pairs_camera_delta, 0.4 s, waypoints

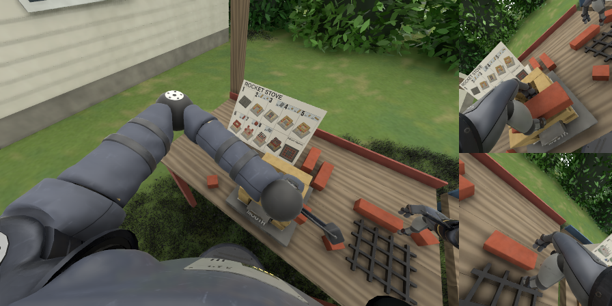R 617 246 542, 0 61 79, 67 -59 45, 66, tips 15 7 125, 24 88 126, 6 87 126, -10 40 66, -21 39 60. L 172 147 476, -1 60 80, -65 61 -46, 42, tips 15 -18 124, 24 -75 126, 6 -75 126, -10 -43 56, -22 -41 51. Base. Camera 1467, 0 -60 -80

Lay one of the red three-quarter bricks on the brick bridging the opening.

R: position x=+1 y=+2 z=-2 rotation rx=+0.1 ry=+0.0 rz=+0.0 thumb thumb_x=+0 thumb_y=+0 thumb_z=+0 index index_x=+0 index_y=+0 index_z=+0 middle middle_x=+0 middle_y=+0 middle_z=+0 ring ring_x=+0 ring_y=+0 ring_z=+0 little little_x=+0 little_y=+0 little_z=+0 | L: position x=+1 y=+0 z=-3 rotation rx=+0.0 ry=+0.3 rz=+0.4 grip=-15 thumb thumb_x=+3 thumb_y=-36 thumb_z=-11 index index_x=-2 index_y=+18 index_z=-4 middle middle_x=-1 middle_y=+19 middle_z=-7 ring ring_x=-1 ring_y=+0 ring_z=+0 little little_x=+0 little_y=+0 little_z=+0 | base forward=+0 left=+0 turn_left=+3.5
